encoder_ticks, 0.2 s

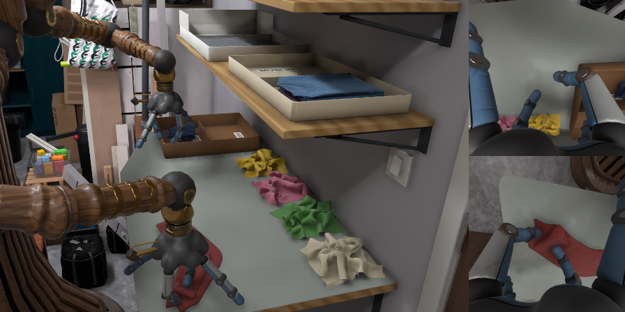R joints 90 73 -119 120 61 -73 -21, 456 -438 820, 2 4 -100, 52 85 5, 41, tips 0 -30 179, 146 0 157, 0 30 178, -146 0 158. L joints 68 77 -107 132 69 -87 22, 479 261 944, 0 -1 -100, -71 71 0, 44, tips 0 31 179, 145 0 159, 0 -32 179, -146 0 157. Torso joints 401. Camera 379 -1275 1552, 21 89 -41, 98 -22 3
3076,2878,695,3412,2740,1220,1813,41,0,-30,179,146,0,157,0,30,178,-146,0,158,2819,2921,833,3553,2833,1062,2298,44,0,31,179,145,0,159,0,-32,179,-146,0,157,401

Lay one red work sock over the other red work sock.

3072,2874,695,3408,2739,1222,1813,41,0,-34,179,145,0,158,0,27,178,-146,0,157,2819,2921,834,3553,2833,1062,2298,44,0,31,179,147,0,157,0,-32,179,-147,0,157,401
